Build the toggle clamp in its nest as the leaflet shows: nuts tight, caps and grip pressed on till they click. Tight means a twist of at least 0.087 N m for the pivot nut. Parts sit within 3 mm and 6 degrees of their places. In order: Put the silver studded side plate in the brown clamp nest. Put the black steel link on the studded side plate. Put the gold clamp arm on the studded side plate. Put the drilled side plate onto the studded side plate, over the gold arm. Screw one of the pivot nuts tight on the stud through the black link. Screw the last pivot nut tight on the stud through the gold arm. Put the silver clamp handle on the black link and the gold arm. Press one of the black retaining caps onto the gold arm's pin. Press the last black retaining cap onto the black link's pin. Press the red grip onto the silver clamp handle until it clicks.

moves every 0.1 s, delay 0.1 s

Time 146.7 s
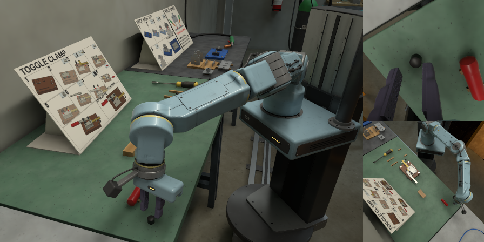C529 R481621361491598485415500552028e551560414

R501513499
R502508499
R502504499
hold
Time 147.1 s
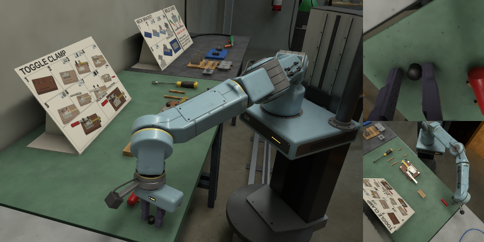C529 R481627361491599485415500553028e551563414

hold
R500501500500501500472
hold
hold
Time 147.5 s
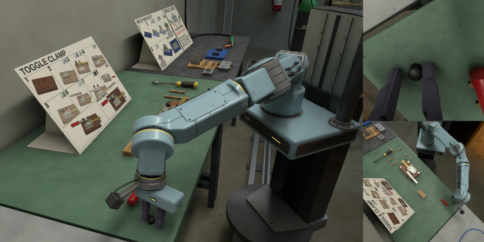C529 R481627361491598485415500553026e552563413

hold
hold
hold
hold
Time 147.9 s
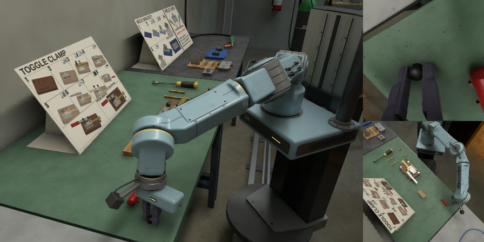C529 R481627361491598485415500553016e552563413

hold
R500493500
R500484501e503493500
R500470506500499500500e505484501
R500463515501498500500
R500467531500498500500
